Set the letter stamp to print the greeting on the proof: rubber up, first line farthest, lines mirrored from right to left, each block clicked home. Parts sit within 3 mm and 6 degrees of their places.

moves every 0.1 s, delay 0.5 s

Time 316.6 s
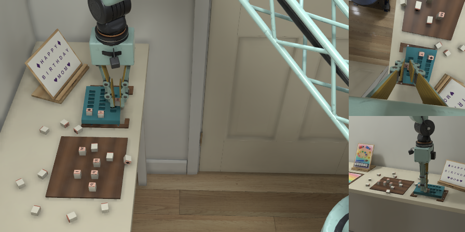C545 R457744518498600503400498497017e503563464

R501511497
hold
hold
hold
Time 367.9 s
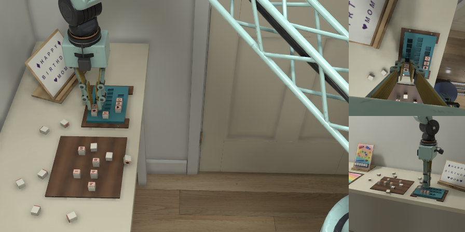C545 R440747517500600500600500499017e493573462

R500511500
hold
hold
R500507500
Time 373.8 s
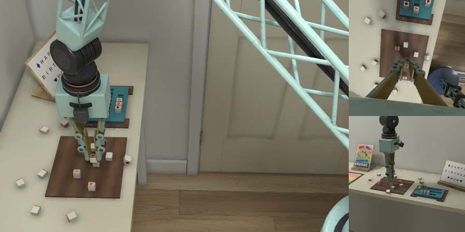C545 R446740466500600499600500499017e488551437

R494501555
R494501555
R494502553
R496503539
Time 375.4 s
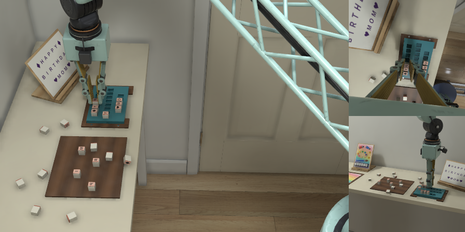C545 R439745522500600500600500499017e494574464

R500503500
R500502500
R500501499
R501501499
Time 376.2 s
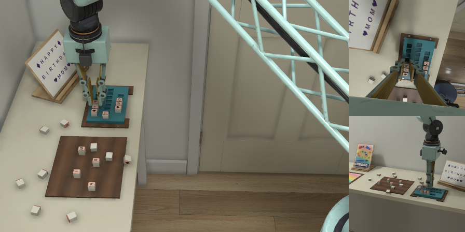C545 R439747522500600500600500499017e494575464

R500511500
R500512500
hold
hold
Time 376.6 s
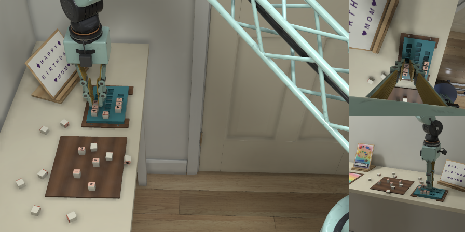C545 R440748522500600500600500499017e494576464

R500508500
R500504500501500501510
R500503500501500501506
hold
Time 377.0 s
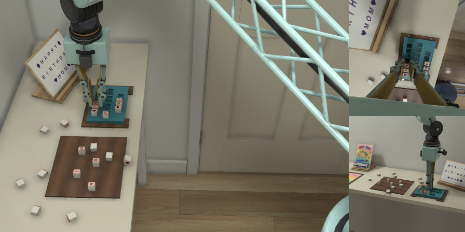C545 R439748522500600499600500499017e493576465

hold
R500498500
R500494500
R500488499
R501483492
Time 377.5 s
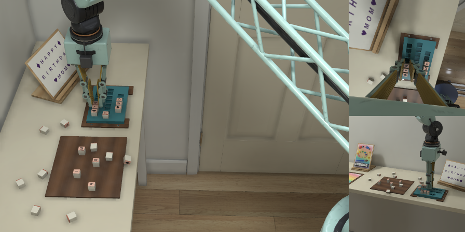C545 R440749522500600500600500499024e494576465

R502482482
R503487468
R504495456
R504500450499500499500
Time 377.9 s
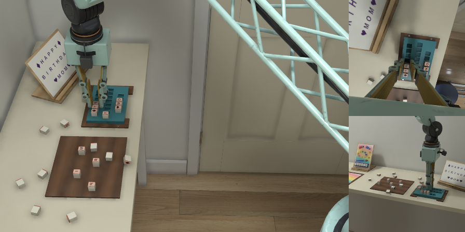C545 R439748522499600500600501499023e494575464

R505500450
R505500451
R505501450
R504500450
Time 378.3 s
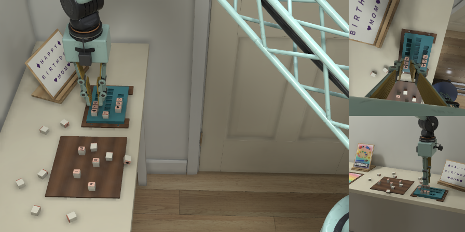C545 R440741515499600501600501499023e495567459

R505499451499500499503
R505500451
R505500450
R505501451
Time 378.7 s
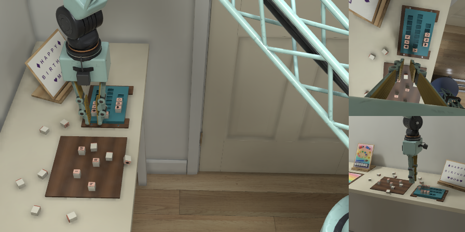C545 R442741491499600501600501499023e490556446

R505500451
R504501452
R504503456498499499500
R503506471
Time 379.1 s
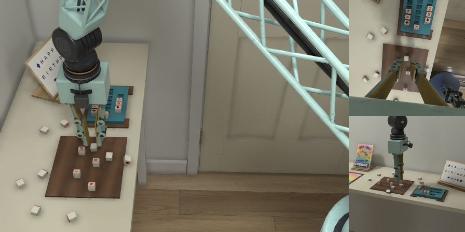C545 R444741472499600502600501499026e488551438

R501508487
R500508498
R500506500
hold
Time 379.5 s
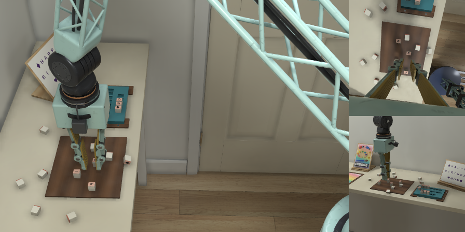C545 R446741449499600502600501499026e482546424

R500501501
hold
hold
R500504500
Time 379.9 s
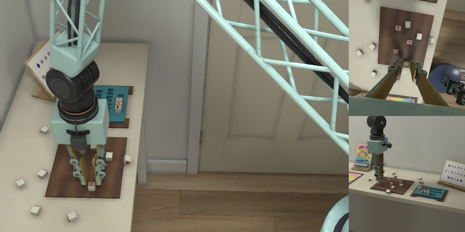C545 R447744443500600501600500500026e480548423

R499507501
R499509501500501500500
R499508501
R500505500
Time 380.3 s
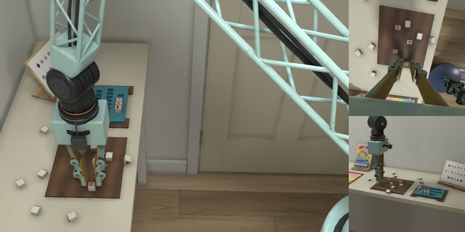C545 R447745443500600500600500500026e480548423

R500503500
hold
R500501500500500501483
R500500500
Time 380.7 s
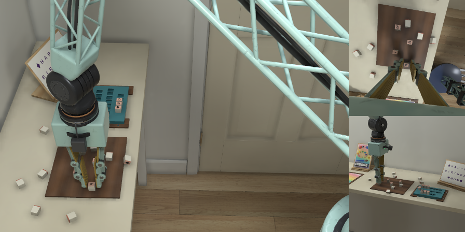C545 R447747443500600500600500499026e479551424

hold
hold
R500499500
R500494500
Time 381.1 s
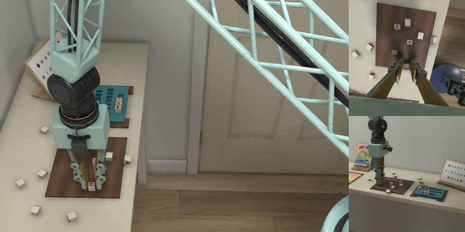C545 R447749443500600500600500499026e478552425

R500487502
R500481509
R498479519
R497486534
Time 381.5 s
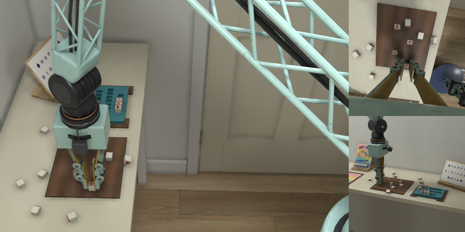C545 R447749443499600500600501499017e478552425

R495495545
R495501551
R495501551501500500500
R496500551
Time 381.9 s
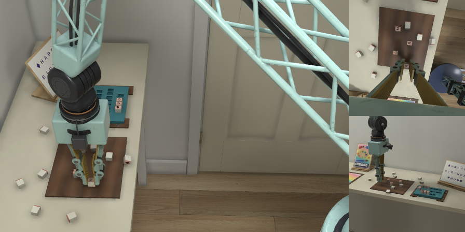C545 R447743446499600500600501499017e483547425

R496500551
R496501551
R495501551
R495500551
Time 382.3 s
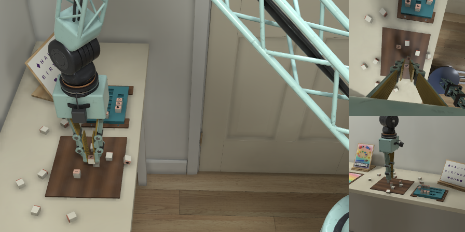C545 R445740462500600498600500499017e486549434

R496500551
R495501551
R495501551
R495501550
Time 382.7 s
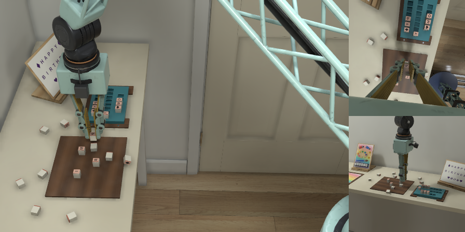C545 R443740487500600498600500499017e491557448

R496501547
R497503534
R499505519
R499507507
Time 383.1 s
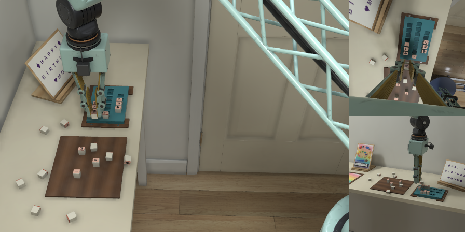C545 R441740509500600498600500499017e494566458

R499509501
R499509499
R500507499
R500504500
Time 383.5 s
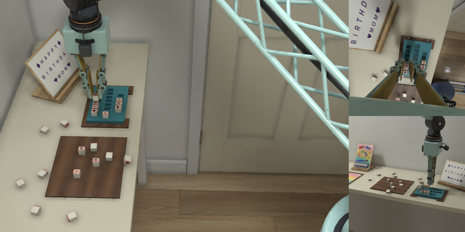C545 R440741526500600498600500499017e496574465

hold
hold
R500500500
hold
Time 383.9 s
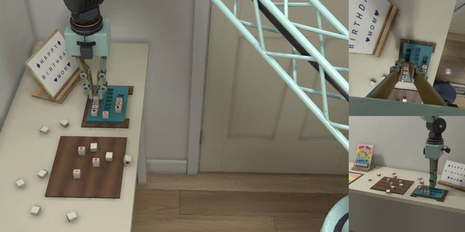C545 R440744527500600500600500499017e495575466

hold
R500501499
R500503499500501500500
R499504500
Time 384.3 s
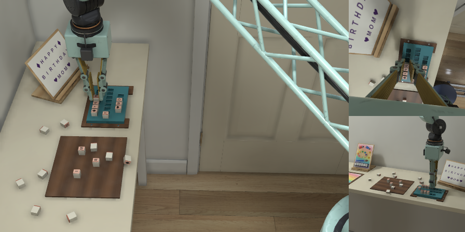C545 R440745527500600500600500499017e495576466

R499503501
R499502500
R500501499
R501501499
R502501500
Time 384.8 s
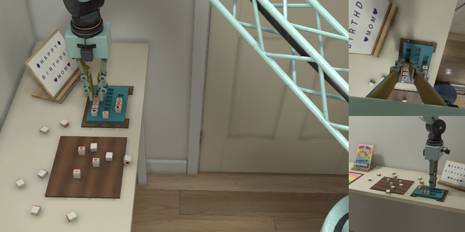C545 R440746527500600500600500498017e495576466

R501502501
R499504500
R499509500
R500511500
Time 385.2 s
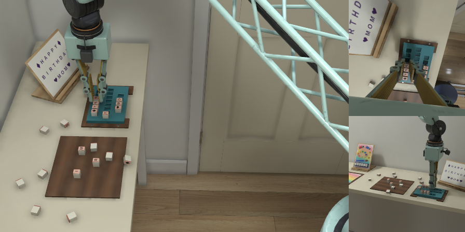C545 R439747527500600500600500498017e495577466

R500512500
hold
hold
R500507500
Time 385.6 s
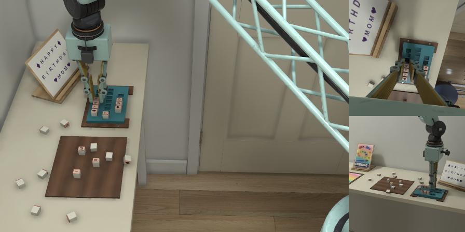C545 R440748527499600500600501498017e495578466

R500504500500500500510
R500503500500500500506
hold
hold
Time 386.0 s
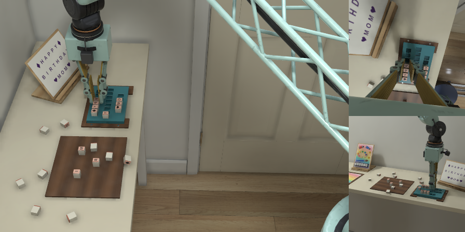C545 R440748527500600500600500498017e494578467

hold
hold
R500499500
R500495500
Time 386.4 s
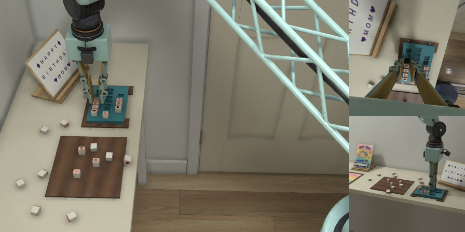C545 R440749527500600499600500498025e494579467

R500490500
R500483499
R499478496499500500500
R495480482495501500500
R491487466490502500500
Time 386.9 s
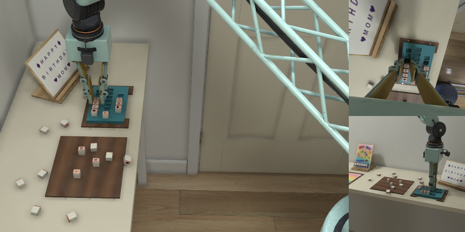C545 R440748527500600500600500498023e495578466

R488495454487502500500
R487499449485502500500
R486501446483503500500
R486500445483503501500
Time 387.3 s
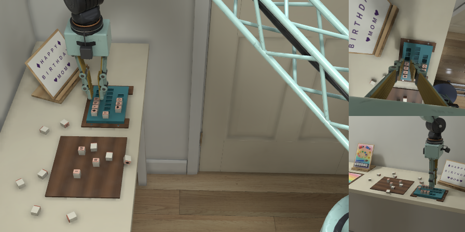C545 R439742526499600499600501498023e496573465

R486500445483503501500
R487500445482503502500
R486501446482503502500
R486500445482503502503
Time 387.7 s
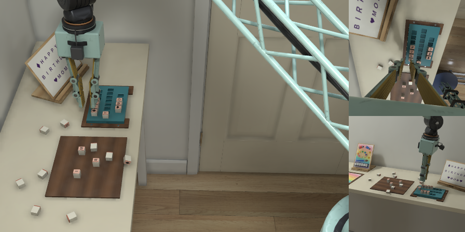C545 R434738506499598482600500495023e492572461

R486500445482503502500
R486500446482503503500
R487499446482503503500
R487500445482503503500
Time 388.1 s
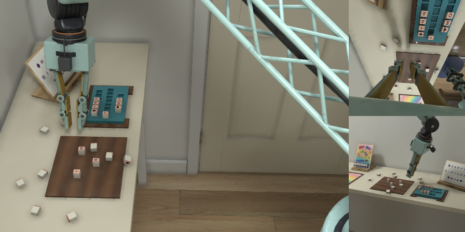C545 R429738485497593464600500491023e489574459

R486501445482503503500
R486501447483503503500
R487504451484503503500
R489508457486503503500
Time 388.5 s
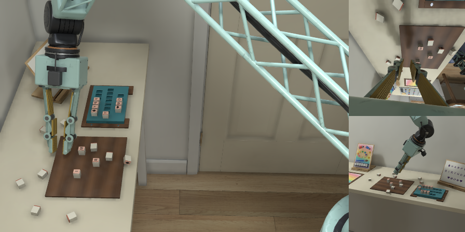C545 R423738462493583444599500487026e485579457

R493512474490502502500
R498513491
R500511500
R501507500
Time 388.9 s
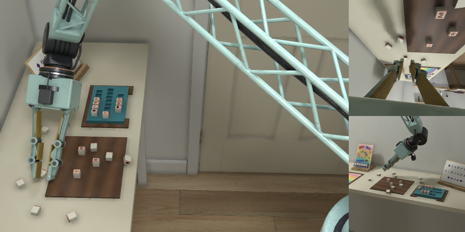C545 R416738437488566426599499483026e478587454

hold
R500501501
hold
hold
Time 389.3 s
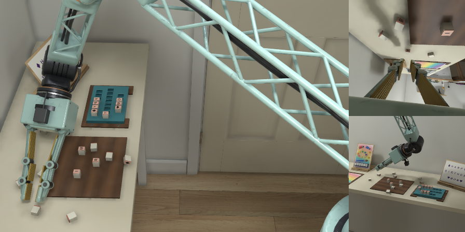C545 R413742428485558420598499481026e475594454

R500511501500501501500
R499521501500503501500
R499521501
R500512500
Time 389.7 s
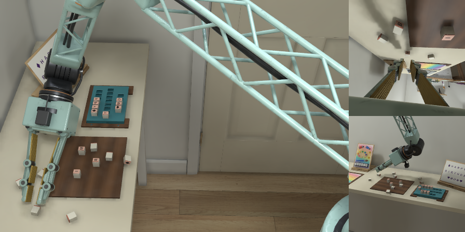C545 R413744428485557419598499481026e475596455

R500505500
R500502500
hold
R500500500501500500483
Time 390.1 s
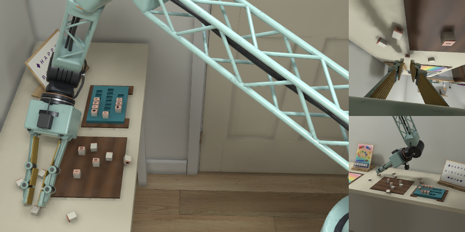C545 R413750428482557420598500479026e475601457

hold
hold
hold
hold
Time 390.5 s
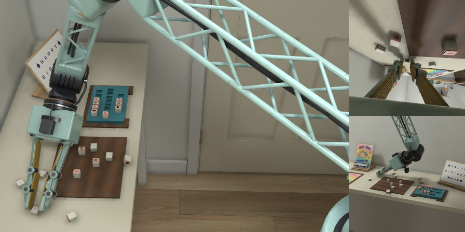C545 R413752428482557420598500478026e475602457

hold
R500499500
R500494500
R500487500
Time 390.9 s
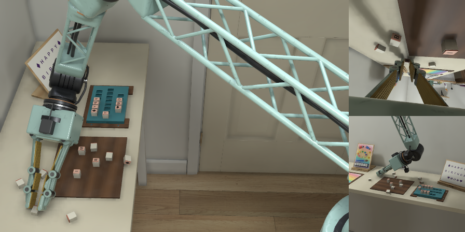C545 R413752428482557420598500478017e475602457

R501479501502502499500
R502476502504504499500
R505482504507508498500
R506492505510512496500
R507498505511513495500
